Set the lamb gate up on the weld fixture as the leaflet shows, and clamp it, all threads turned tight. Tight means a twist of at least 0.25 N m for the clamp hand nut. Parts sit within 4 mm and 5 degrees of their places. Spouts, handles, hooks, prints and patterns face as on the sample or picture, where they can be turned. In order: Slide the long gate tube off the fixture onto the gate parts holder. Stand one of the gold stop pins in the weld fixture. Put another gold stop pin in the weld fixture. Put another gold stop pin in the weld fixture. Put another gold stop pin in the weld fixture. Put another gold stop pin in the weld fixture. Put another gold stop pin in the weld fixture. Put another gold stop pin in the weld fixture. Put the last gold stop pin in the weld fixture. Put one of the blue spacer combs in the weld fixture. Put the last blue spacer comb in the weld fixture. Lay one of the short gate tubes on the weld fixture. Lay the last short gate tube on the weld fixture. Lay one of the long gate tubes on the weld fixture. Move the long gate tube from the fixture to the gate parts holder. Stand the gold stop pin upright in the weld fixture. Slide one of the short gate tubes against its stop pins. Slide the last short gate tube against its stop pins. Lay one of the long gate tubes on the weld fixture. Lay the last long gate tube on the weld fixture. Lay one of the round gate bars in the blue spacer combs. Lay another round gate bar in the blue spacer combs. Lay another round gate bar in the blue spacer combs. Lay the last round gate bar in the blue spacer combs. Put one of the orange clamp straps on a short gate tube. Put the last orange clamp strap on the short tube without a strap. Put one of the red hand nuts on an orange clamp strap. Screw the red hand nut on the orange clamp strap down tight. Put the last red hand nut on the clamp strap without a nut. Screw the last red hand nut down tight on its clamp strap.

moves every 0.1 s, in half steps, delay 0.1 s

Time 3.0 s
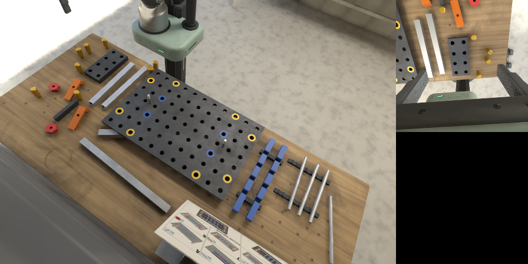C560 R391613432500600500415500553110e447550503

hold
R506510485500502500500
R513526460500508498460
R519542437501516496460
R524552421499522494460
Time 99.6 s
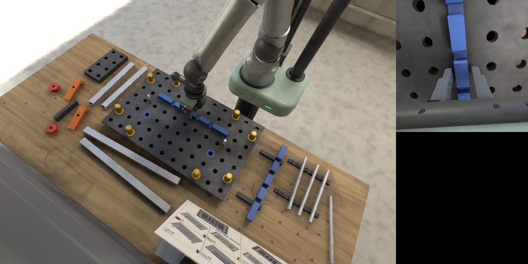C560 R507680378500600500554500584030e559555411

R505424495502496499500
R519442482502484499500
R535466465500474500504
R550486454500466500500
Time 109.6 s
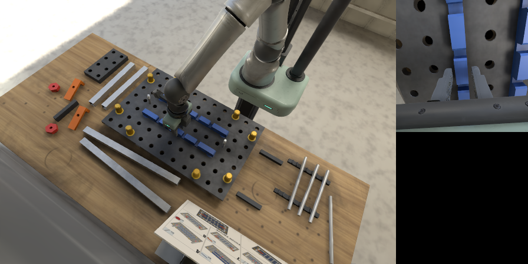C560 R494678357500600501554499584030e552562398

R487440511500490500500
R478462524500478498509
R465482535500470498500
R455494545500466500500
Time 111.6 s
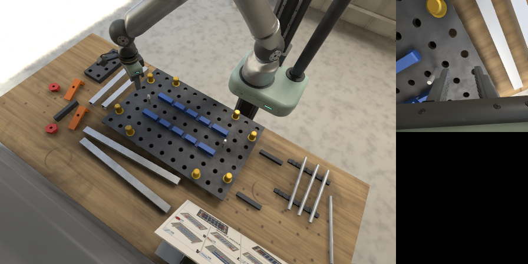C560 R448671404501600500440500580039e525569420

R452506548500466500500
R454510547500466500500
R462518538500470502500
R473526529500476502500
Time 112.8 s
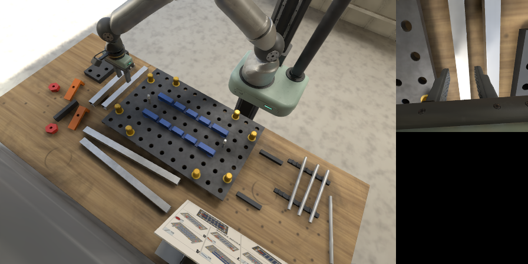C560 R435682417500600500416500554039e513579426

R499552498
R498546500
R500542500
R500534500
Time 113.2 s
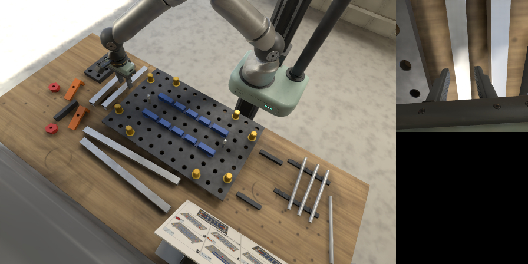C560 R435692417500600500416500554039e509583426

R500520500
hold
hold
R500500500500500500461
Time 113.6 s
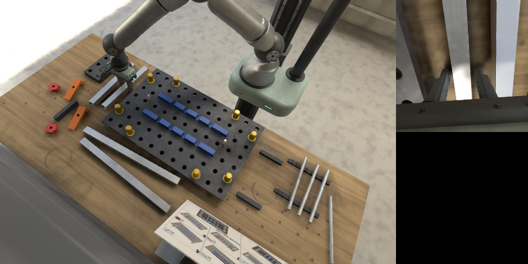C560 R435696417500600500416500554039e508585426

hold
hold
hold
R500496500
R500472500
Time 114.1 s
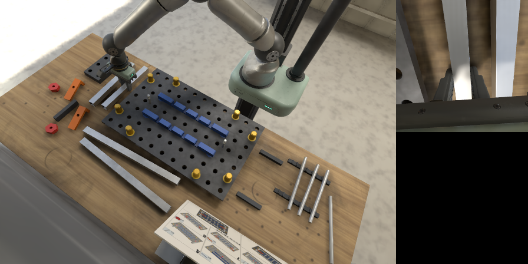C560 R435696417500600500416500554025e508585426

R500440500
R500412500
R500396500
R500392500
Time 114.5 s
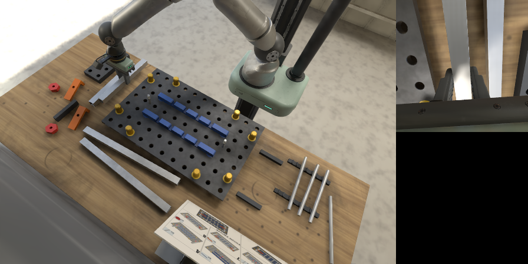C560 R435679417500600500416500554025e514577427

R500394500
R500394500
R502394499
R508396492
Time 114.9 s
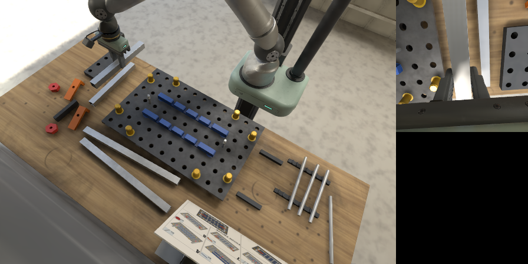C560 R435655417500600500416500554025e521571427

R519404482
R535422463
R551448446
R562484436
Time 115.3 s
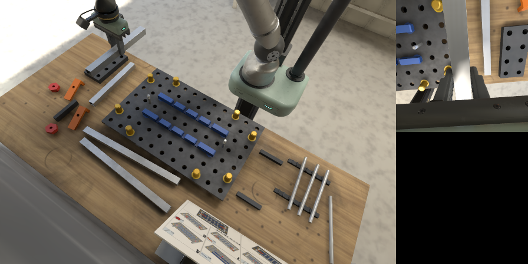C560 R442639409500600500416500554025e530565426

R564516437
R551550448
R535576463
R517594481
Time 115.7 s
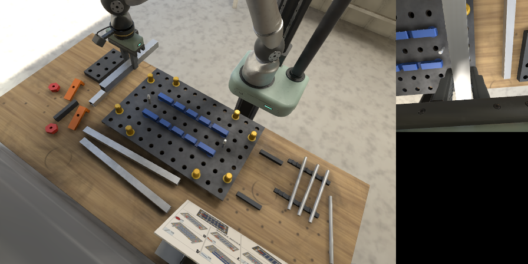C560 R453649398500600500416500554025e536562422

R506600493
R500602498
R500600500
R500584502
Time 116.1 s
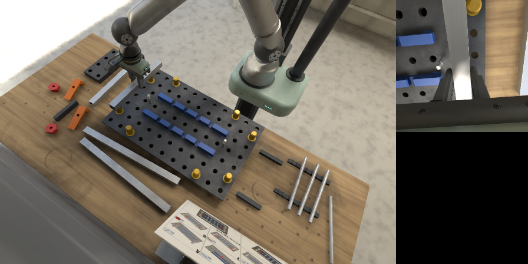C560 R454672397500600500416500554025e529567420

R500562502
R502532500
hold
hold
